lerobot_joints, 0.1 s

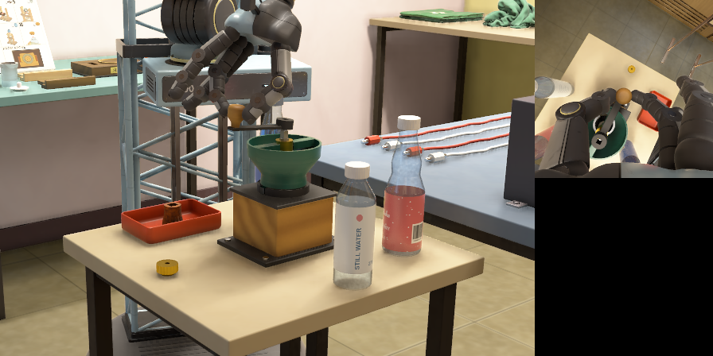R joints 46 39 66 111 104 -64 8, 734 -86 1059, 30 -41 -86, -69 -72 10, 20, tips 0 -23 175, 30 95 176, 0 20 177, -30 102 174. Torso joints 495. Camera 2004 -419 1318, -92 28 -27, 28 96 1
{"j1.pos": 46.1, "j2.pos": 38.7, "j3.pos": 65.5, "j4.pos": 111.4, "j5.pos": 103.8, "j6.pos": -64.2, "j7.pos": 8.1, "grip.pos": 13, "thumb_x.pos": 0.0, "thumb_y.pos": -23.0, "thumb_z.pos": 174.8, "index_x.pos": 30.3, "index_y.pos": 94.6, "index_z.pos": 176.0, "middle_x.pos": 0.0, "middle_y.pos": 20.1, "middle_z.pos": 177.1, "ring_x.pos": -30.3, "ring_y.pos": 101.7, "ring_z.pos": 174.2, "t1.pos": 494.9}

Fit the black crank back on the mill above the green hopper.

{"j1.pos": 45.8, "j2.pos": 39.0, "j3.pos": 65.2, "j4.pos": 111.7, "j5.pos": 103.4, "j6.pos": -64.0, "j7.pos": 8.6, "grip.pos": 3, "thumb_x.pos": 0.0, "thumb_y.pos": 5.6, "thumb_z.pos": 161.9, "index_x.pos": 30.3, "index_y.pos": 94.5, "index_z.pos": 176.1, "middle_x.pos": 0.0, "middle_y.pos": -22.1, "middle_z.pos": 153.4, "ring_x.pos": -30.3, "ring_y.pos": 108.1, "ring_z.pos": 169.7, "t1.pos": 495.0}
